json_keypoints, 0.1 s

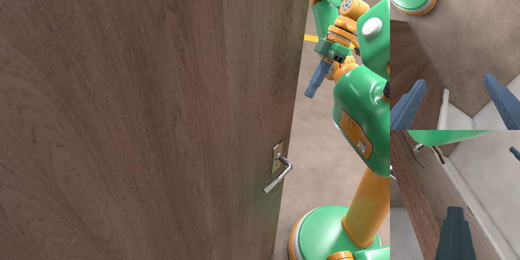R 220 -105 1271, 68 33 -65, 8 85 52, 0. L 413 312 1069, 0 0 -100, 0 100 0, 80. Camera 722 488 2240, -16 -54 -83, -90 42 -9
{"right": {"points": [137.7, -145.4, 1349.2, 218.9, -113.8, 1266.1, 220.5, -96.8, 1276.5]}, "left": {"points": [413.2, 312.5, 1189.3, 412.8, 362.3, 1069.2, 412.9, 262.3, 1069.4]}}

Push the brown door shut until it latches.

{"right": {"points": [147.1, -144.8, 1354.8, 234.0, -112.5, 1278.0, 235.3, -95.5, 1289.4]}, "left": {"points": [413.4, 312.4, 1189.2, 413.2, 362.2, 1069.1, 413.2, 262.2, 1069.2]}}
